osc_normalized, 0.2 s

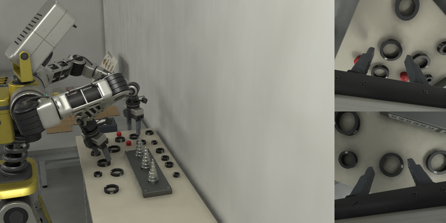R 320 88 44, 32 16 -93, 45 -89 0, 71. L 521 327 41, 0 0 -100, 34 -94 0, 65. Base. Camera 51 -1527 813, 31 89 -33, 94 -33 0

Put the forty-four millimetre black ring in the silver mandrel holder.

[0.003, -0.006, -0.094, 0.000, 0.000, 0.000, -0.29, 0.000, 0.000, 0.000, 0.000, 0.000, 0.000, -0.18, 0.000, 0.000, 0.000]
